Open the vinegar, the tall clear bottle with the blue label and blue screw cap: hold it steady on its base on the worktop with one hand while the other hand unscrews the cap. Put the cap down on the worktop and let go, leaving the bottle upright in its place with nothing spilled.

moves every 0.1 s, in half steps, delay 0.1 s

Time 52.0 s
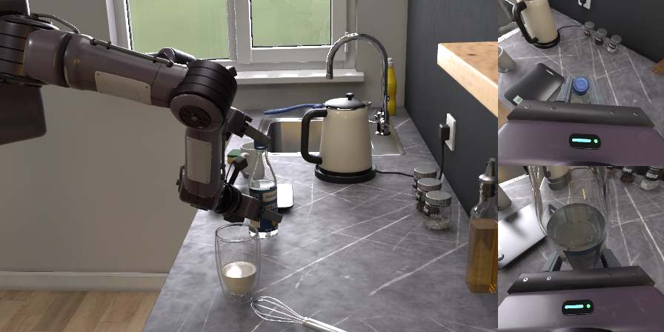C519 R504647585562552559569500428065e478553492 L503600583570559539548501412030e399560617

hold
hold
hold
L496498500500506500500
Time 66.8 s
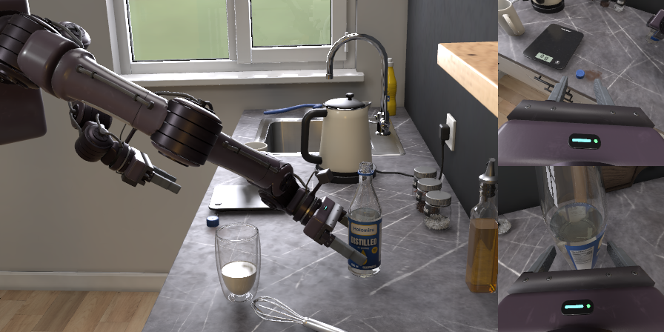C519 R553645533581553474469500405100e471566482 L450629592577559524530500405050e377549649

R429438523
R427432523
R431428522
R446438515
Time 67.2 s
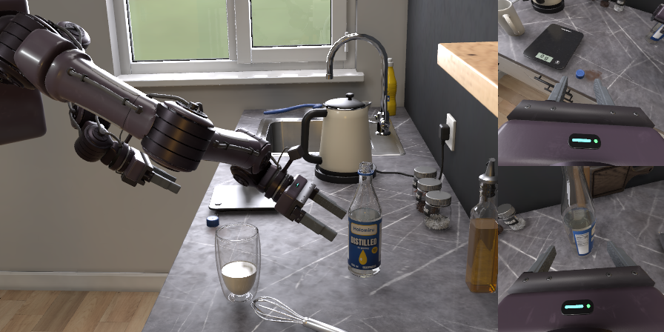C519 R538632538581553474470500405100e468566475 L450629592577559524530500405050e377549649

R463458510
R481476506
hold
R496496500
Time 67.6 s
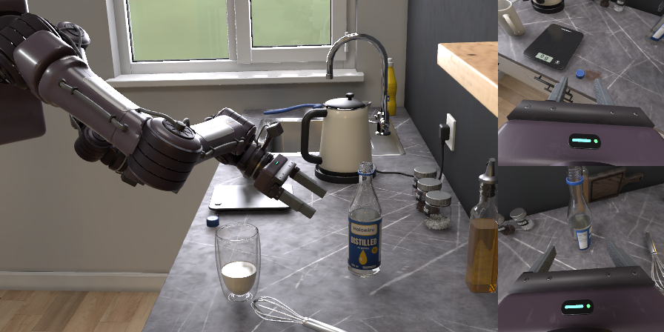C519 R530622540581553474469500405100e464572473 L450629592577559524530500405050e377550649

R496498500
hold
hold
hold
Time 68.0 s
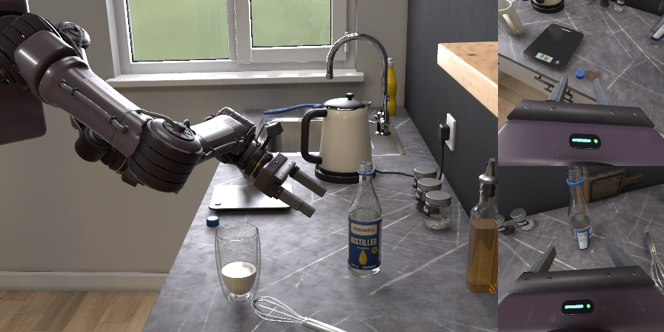C519 R530622540581553474469500405100e464572473 L450629592577559524530500405050e377550649

R496496500
hold
hold
hold
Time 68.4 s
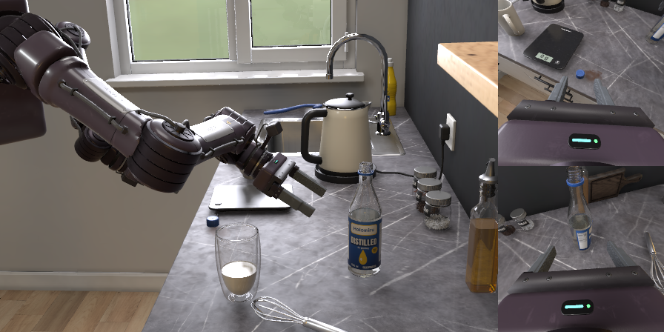C519 R530622540581552474469500405100e464572473 L450629592577559524530500405050e377549649

hold
hold
hold
hold
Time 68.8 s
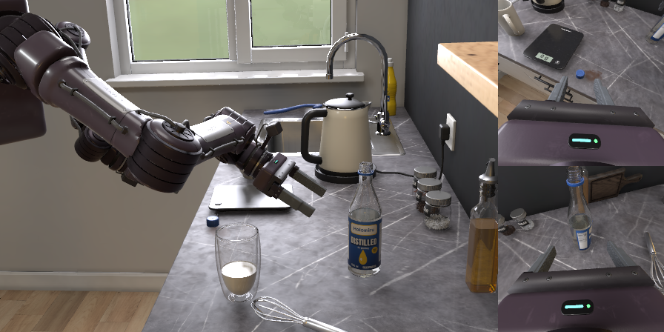C519 R530622540581552474469500405100e464572473 L450629592577559524530500405050e377549649

done
